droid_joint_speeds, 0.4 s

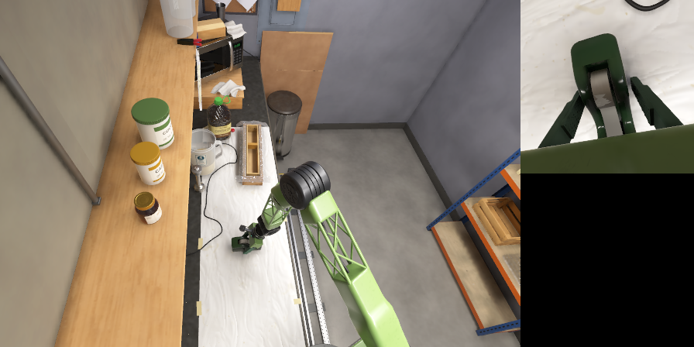R joints -6 54 118 -78 -22 -161, 792 167 24, 17 39 -91, 91 -40 0, 76. Torso joints 851. Base. Camera 285 498 1443, 49 -35 -80, -49 -87 8

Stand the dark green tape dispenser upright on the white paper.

[0.02, -0.06, 0.03, -0.08, 0.00, 0.06, 0.21, 0.000, 0.000, 0.000, 0.000]
